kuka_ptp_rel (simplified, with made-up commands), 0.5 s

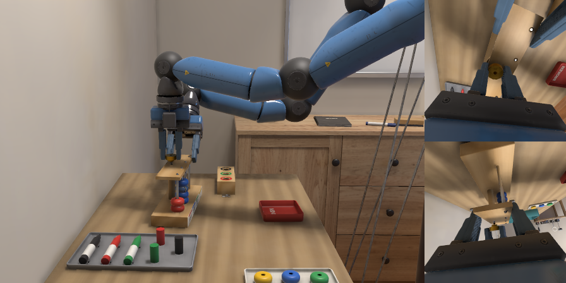R joints 5 25 79 44 -95 -74, 621 -109 886, 16 68 -71, -97 23 0, 58. L joints -24 51 49 0 -100 109, 652 -37 911, 0 0 -100, -100 8 0, 28. Torso joints 648. Base. Camera 684 1135 1213, -11 -97 -22, -99 12 0

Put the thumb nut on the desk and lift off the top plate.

R: PTP_REL {A1 -0.02, A2 -0.02, A3 0.09, A4 -0.01, A5 -0.03, A6 0.06}
R: GRIP(46.5)
L: PTP_REL {A1 0.37, A2 -2.62, A3 7.31, A4 -0.11, A5 -3.41, A6 -0.40}
L: GRIP(14.7)
